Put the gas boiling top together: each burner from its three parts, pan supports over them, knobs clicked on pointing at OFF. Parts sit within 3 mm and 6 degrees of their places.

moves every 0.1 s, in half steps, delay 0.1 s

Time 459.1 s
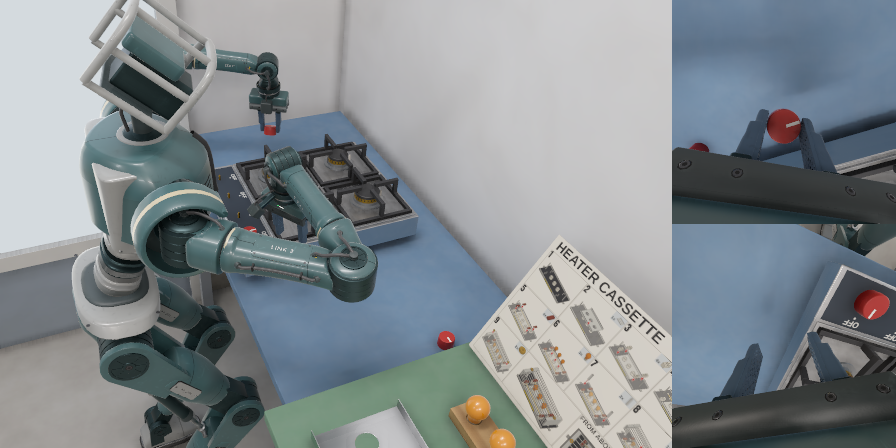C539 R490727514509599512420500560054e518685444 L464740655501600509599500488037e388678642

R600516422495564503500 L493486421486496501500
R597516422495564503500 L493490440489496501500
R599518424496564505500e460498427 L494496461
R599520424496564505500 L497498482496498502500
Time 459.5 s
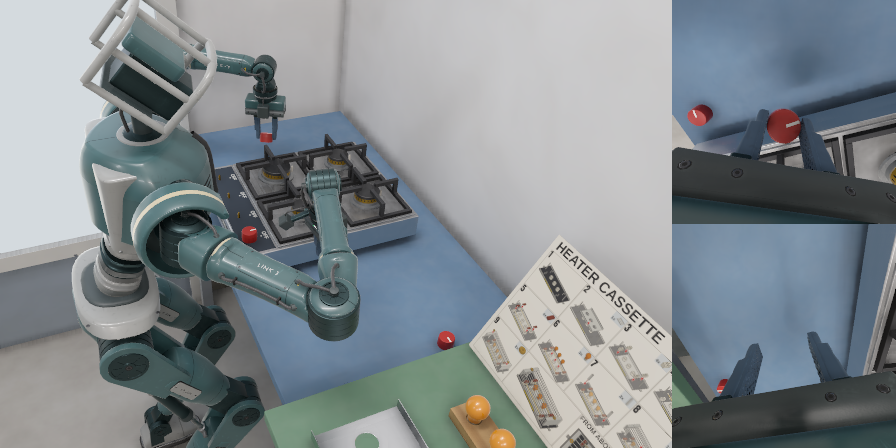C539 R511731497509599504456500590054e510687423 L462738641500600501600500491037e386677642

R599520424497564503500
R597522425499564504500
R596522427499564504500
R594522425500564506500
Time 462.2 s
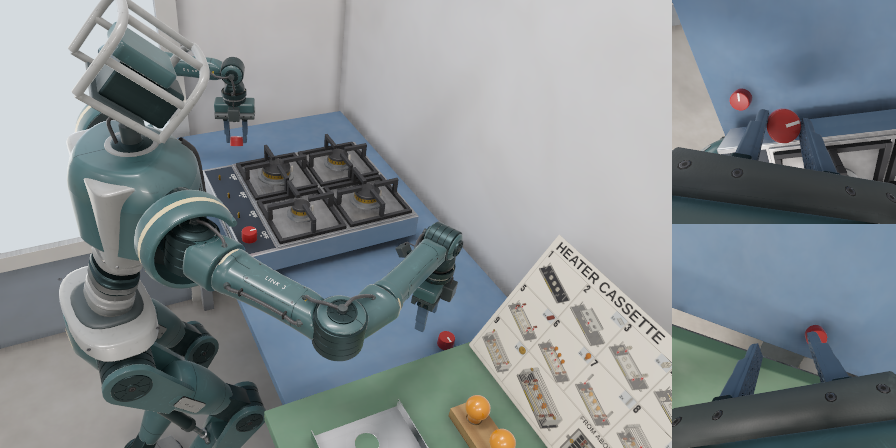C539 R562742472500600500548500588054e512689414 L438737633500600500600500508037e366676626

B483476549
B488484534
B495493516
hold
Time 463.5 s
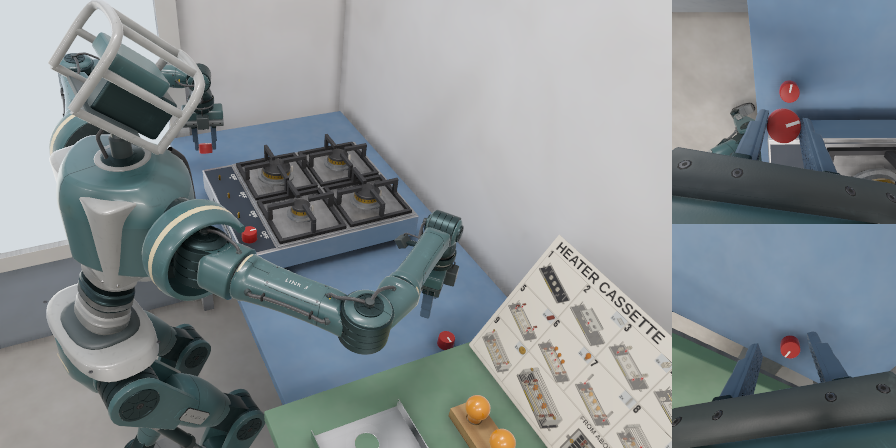C539 R566743481502600499536500593054e523689418 L421737622499600505599500517037e347676606

R548526478493506481500 L549494408540530502500
R549526476493506481500 L549494411538530501500e580470517
R537520481492504485500 L538496430530524499500
R523512488495502490500 L525496455520514498500
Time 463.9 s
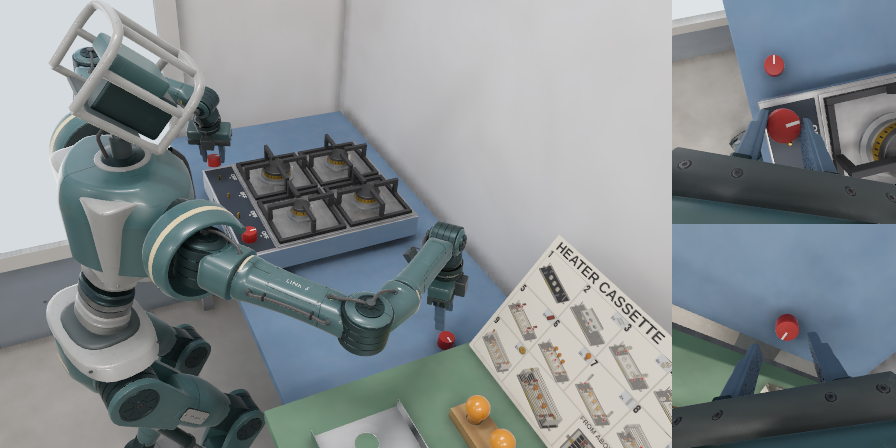C539 R575748476515599494540500591054e523691419 L431736604501595532600500496037e358672609

R510504495 L511500478508506499500
R504502498500502497500
hold
R500500500500500500500
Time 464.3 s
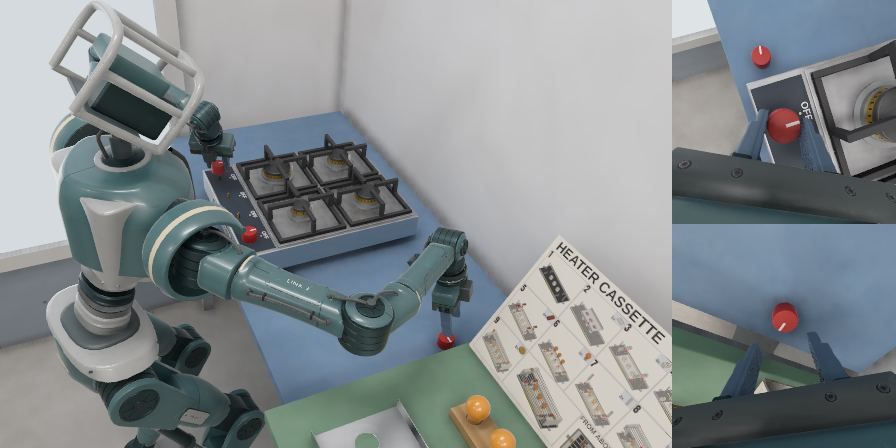C539 R578750474519598491542500591054e523691419 L434736598504591541599500489037e366670610

hold
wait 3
L502500501
hold
hold
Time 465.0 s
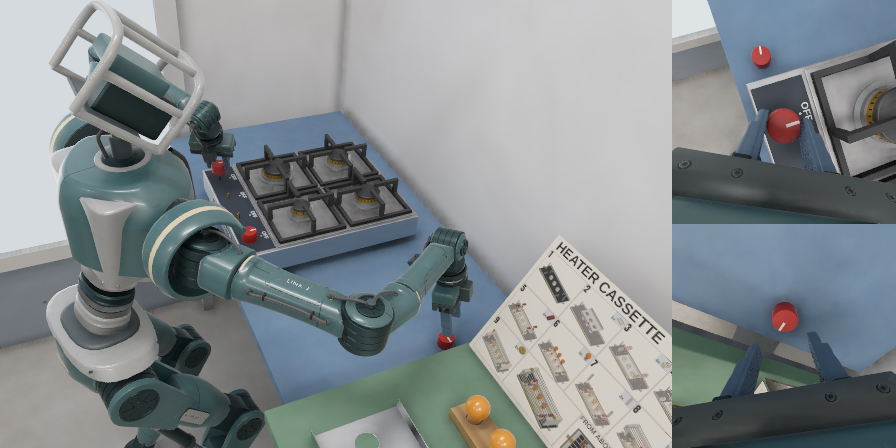C539 R578750474519598491542500591054e523691419 L434736598504591540599500489037e366670610

hold
R500530503500498500500 L500508503503502500500
R501558508 L499518504
R499570507500498500500 L500522503
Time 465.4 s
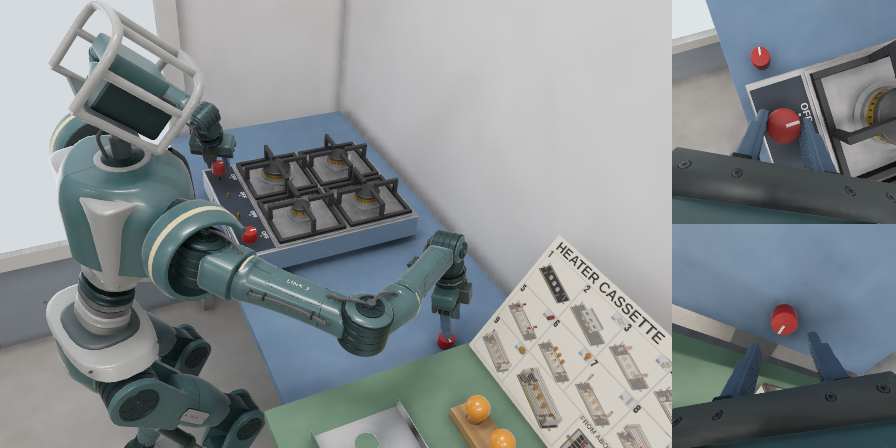C539 R578753475519598491541500591054e523692419 L434737598505591541599500488037e366670610

R499558504 L500522503
R500540500 L500522500
R500522500500500500472 L500522500
R499510502 L499524502
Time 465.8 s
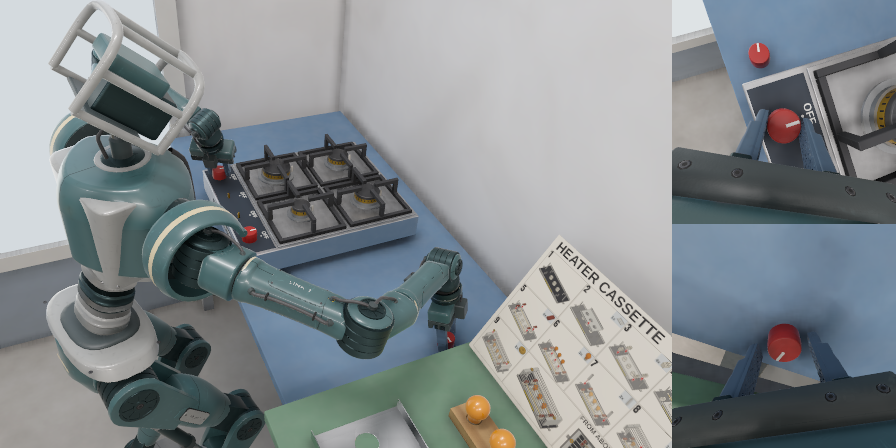C539 R578764476519598492541500591054e524696421 L434742598505591541599500488037e367672610

R500504500 L499522502
L500518503
L500522503
L500522503499500502500
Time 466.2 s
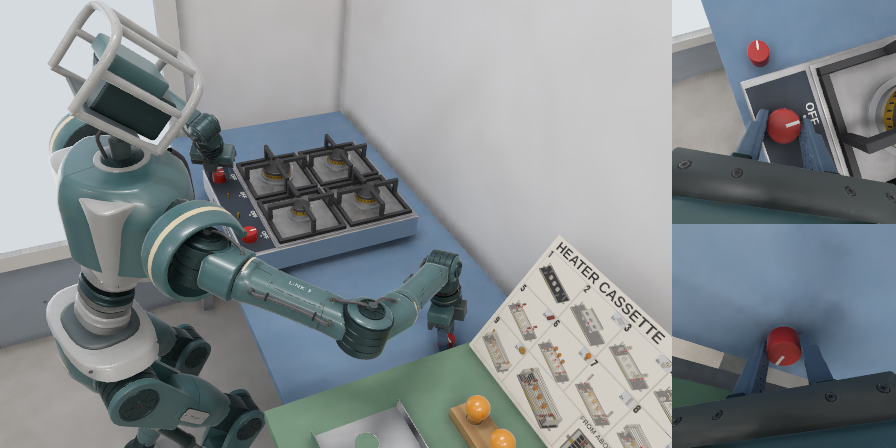C539 R578765475519598492541500591036e524696422 L434744598505590542599500488037e368673611

L500518503
L500508503
L500500503
L500496503
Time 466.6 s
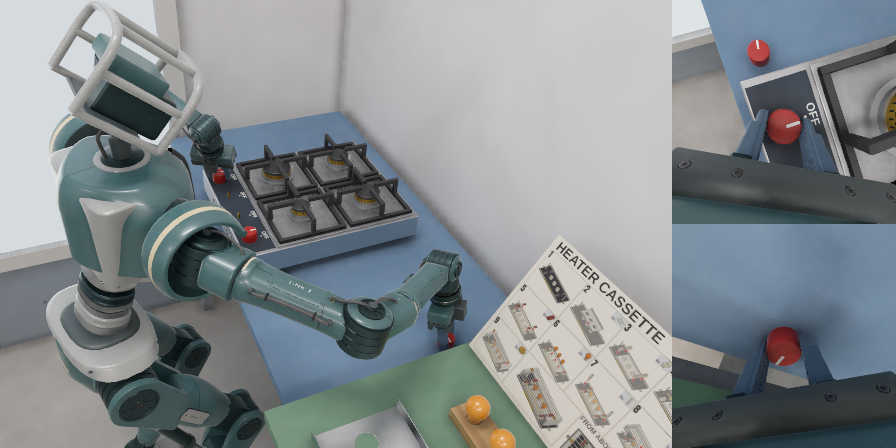C539 R578765476519598492541500591036e524696422 L434744598505591542599500488037e368673611

L500492503
hold
hold
R496484502500496500500 L500494503503500500512
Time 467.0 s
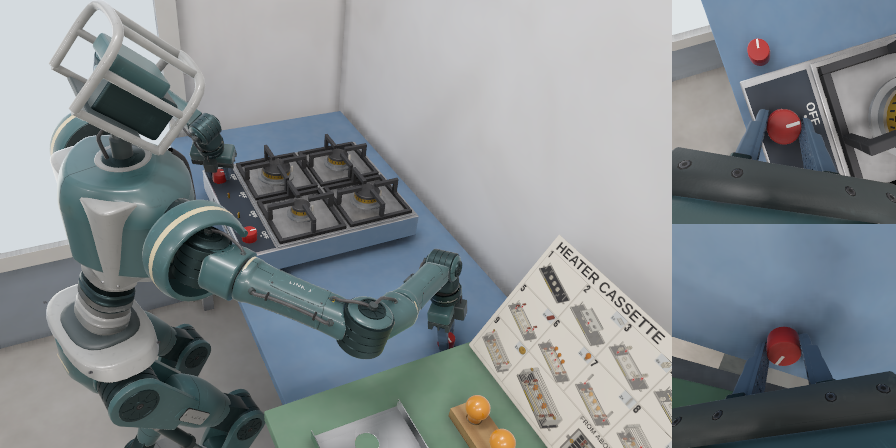C539 R578765476519598491541500591036e524696422 L434744598505591541599500488037e367673611

R489466507500492500500 L500496503
R467446524500482500500 L498500499500500500500
R441436542500474500500
R419434555500468500500 L500498500
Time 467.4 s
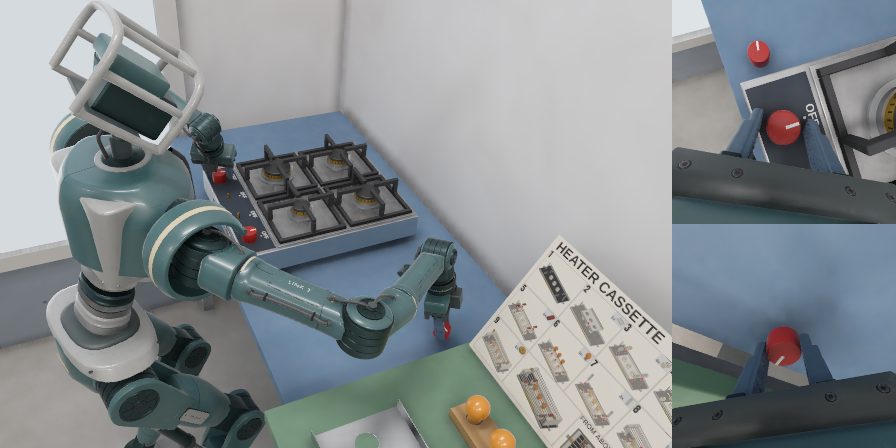C539 R573757479520598493532500595036e523694420 L434744599505591542599500489049e367673611

R410440560500466500500 L500494500
R405446563500464503500 L500488500
R403450565500464503500e509484518 L500482500
R400454565500464503500 L497468503497498500500
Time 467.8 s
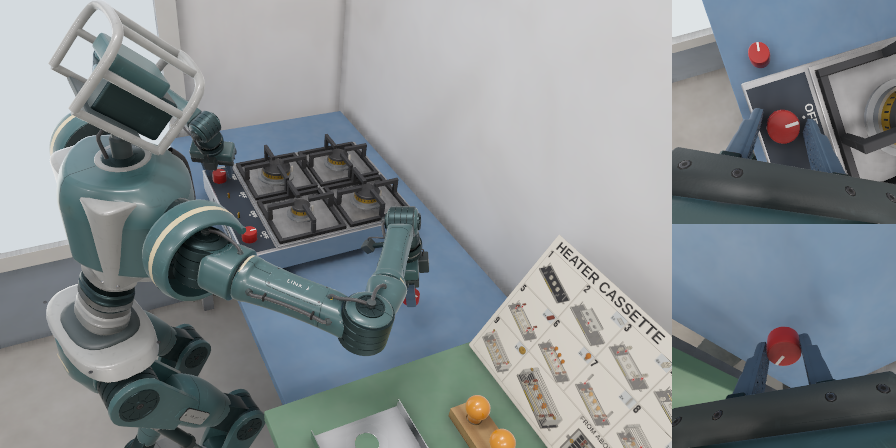C539 R554744492521598499507500600036e523691419 L434742598505591542599500489049e367673611

R399458567500464500500 L495456509492496501505
R396460567500464500500 L491460523487492500500
R398462568499464502500 L483472538484488500500
R398464568500464503500 L479486550483486501500
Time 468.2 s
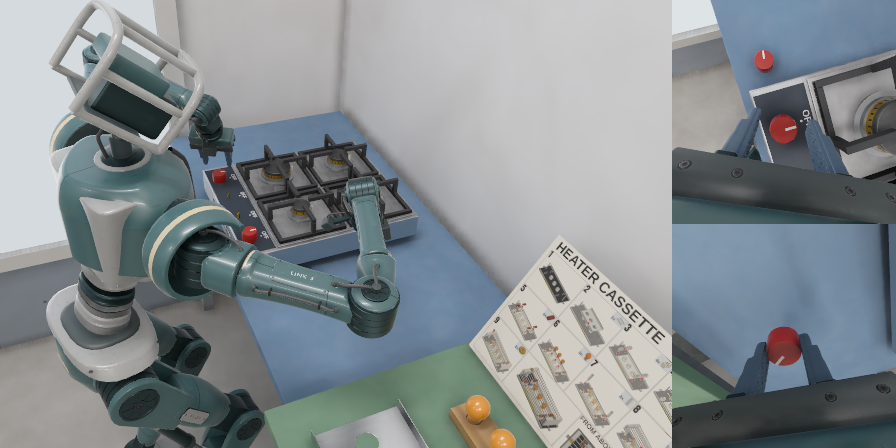C539 R533735505521598504481500598036e526689427 L433734602503593536600500493054e362671610

R396466567500466503500 L477498552483486501500
R396468567500466500500 L477508552482486500500e468508491
R396472567500464500500 L477514552483486499500
R395474568502464501500e498484598 L480522551483486499500
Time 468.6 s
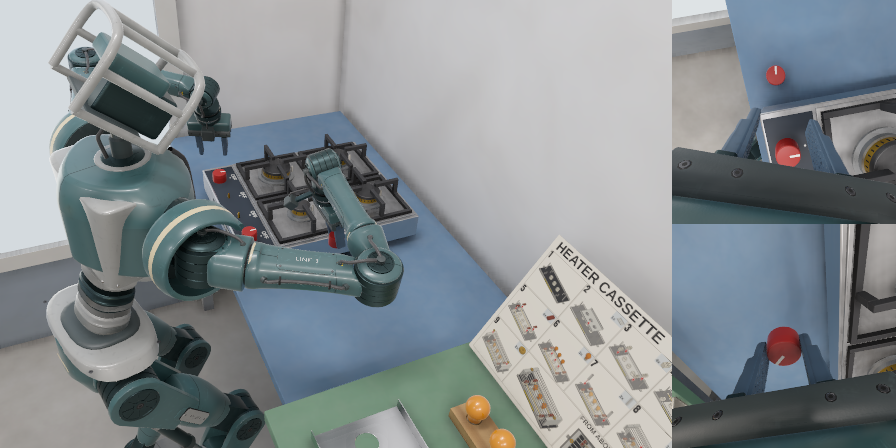C539 R511728519519598509457501590036e529688444 L428734613499597523600500503054e354673608

R395478568500464503500e489484606 L481530547483486499500
R395480568499464502500e482486608 L484538541483486499500
R395482568500464500500e474484609 L484544534484486497500
R394488567502464501500 L489548522484486497500
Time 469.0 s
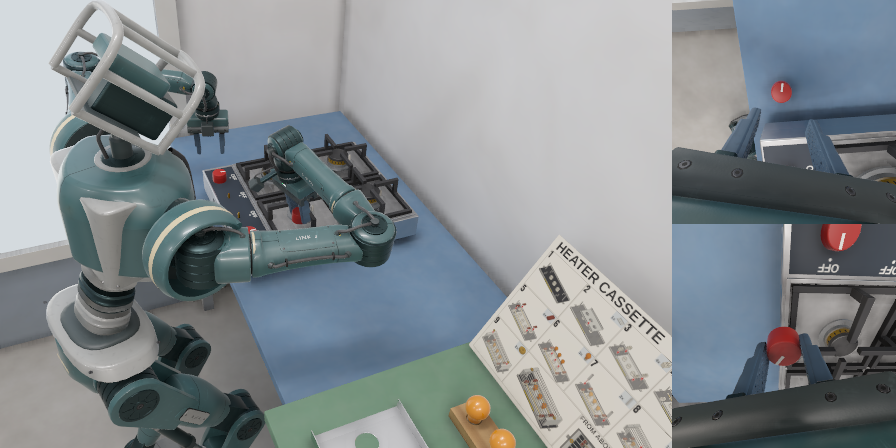C539 R489724534516598513434501575036e527685466 L424741622498599511599500513054e350676607

R392494569502464501500 L493550515487488497500
R392504569502464501500 L496540507490492497500
R395516566502466501500 L499526502493494499500
R406536559502466501500 L500510500496496499500
